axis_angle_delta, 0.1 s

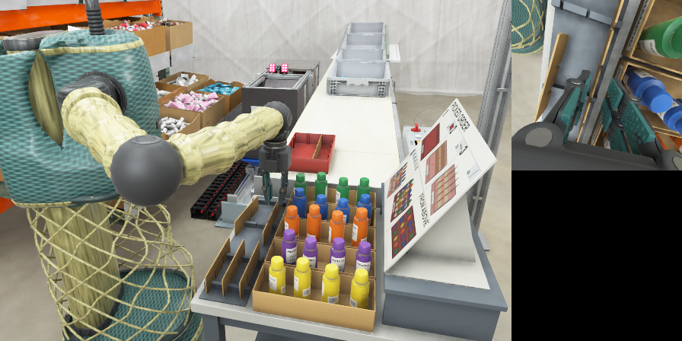R 570 -247 91, 0 0 -100, 96 -27 0, 26. Base. Camera 522 -1269 631, -1 91 -41, 100 0 -2

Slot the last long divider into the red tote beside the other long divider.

position: 0.0 0.1 -0.9; rotation: 0.31 -0.55 -0.77 0.1
base: 0.0 0.0 0.0
